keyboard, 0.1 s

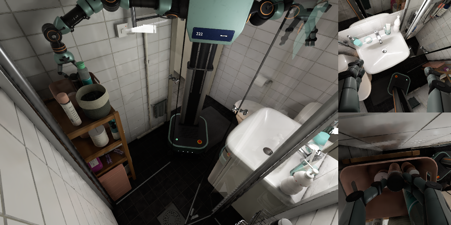R -522 542 777, 2 100 2, 81 -3 58, 31, tips 0 -24 145, 12 24 146, -12 24 146. L 568 268 698, 2 91 -42, -98 -7 -19, 126, tips 0 75 145, 12 -74 147, -12 -74 147. Camera 1637, 3 73 69, 100 -5 0

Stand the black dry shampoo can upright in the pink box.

R> d1 f2 x15
